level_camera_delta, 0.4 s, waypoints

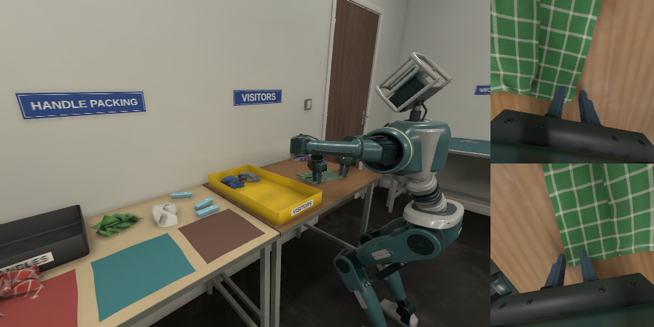R 588 489 1277, -11 99 -2, -41 -3 91, 26. L 403 488 1190, 9 99 7, 42 3 -91, 26. Base. Camera 1287, -1 30 95, 100 2 0

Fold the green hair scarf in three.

R500506501500500500500 L498507502500500500500 B500500500
